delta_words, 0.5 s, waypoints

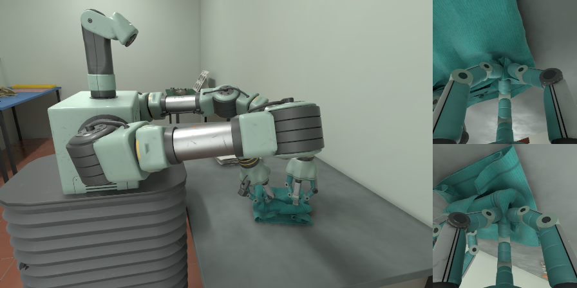R 162 429 723, 39 91 17, -49 5 87, 6, tips 0 -13 145, 10 5 144, -9 4 144. L 267 433 718, 0 100 0, 100 0 2, 7, tips 0 13 145, 9 -5 144, -9 -6 144. Base. Camera 473, 1 32 95, 100 -2 0

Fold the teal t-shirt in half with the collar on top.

R left 2 up 10 near 4 tipleft 2 open 28t500487502i512508503m487508503 L right 1 up 10 away 3 open 28t500513502i513493503m487493503 B500500500
